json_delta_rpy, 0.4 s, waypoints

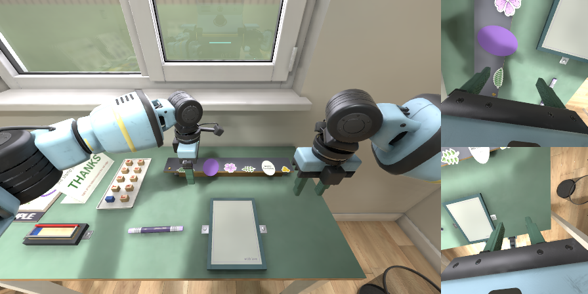R 469 -219 155, 0 0 -100, 0 -100 0, 45. L 591 88 106, 0 0 -100, -100 -1 0, 97. Base. Camera 224 0 499, 77 0 -64, 0 -100 0

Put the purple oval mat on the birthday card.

{"right": {"position": {"x": -0.1, "y": 0.0, "z": 0.0}}, "left": {"position": {"x": 49.0, "y": -50.0, "z": -9.4}, "rotation": {"roll": 0.0, "pitch": -0.5, "yaw": -0.5}}}
